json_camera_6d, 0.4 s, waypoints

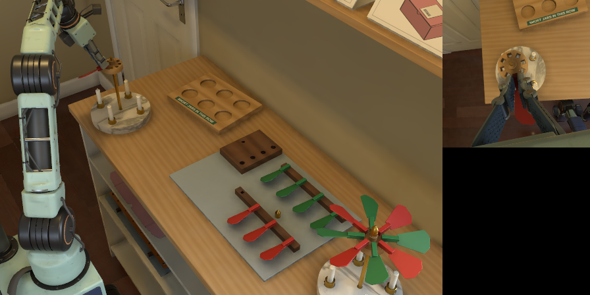R -371 -266 1691, 29 50 82, 69 48 -54, 9. Base. Camera 2019, -2 -75 -67
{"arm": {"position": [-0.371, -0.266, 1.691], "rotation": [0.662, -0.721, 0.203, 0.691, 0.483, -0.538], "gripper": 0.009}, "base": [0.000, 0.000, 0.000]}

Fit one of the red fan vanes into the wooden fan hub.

{"arm": {"position": [-0.375, -0.268, 1.694], "rotation": [0.728, -0.670, 0.146, 0.607, 0.531, -0.591], "gripper": 0.000}, "base": [0.000, 0.000, 0.000]}
